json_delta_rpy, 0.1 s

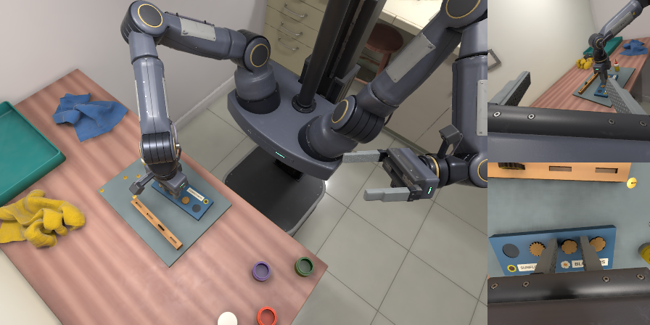R 522 -89 40, 4 0 -100, 11 -99 0, 32. L 313 292 349, 70 -72 -7, -67 -61 -44, 110. Base. Camera 681 280 841, -41 -30 -86, -66 75 5

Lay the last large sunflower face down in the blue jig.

{"right": {"position": {"x": 1.1, "y": 0.1, "z": 3.7}, "grip": 0.35}}
